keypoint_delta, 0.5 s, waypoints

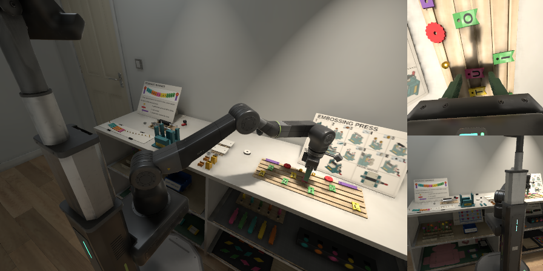R 518 607 699, 0 100 0, -56 0 -83, 57. Base. Camera 654, 1 49 87, 100 -1 0

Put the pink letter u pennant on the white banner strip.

R501520500500501501500501501 B500500500
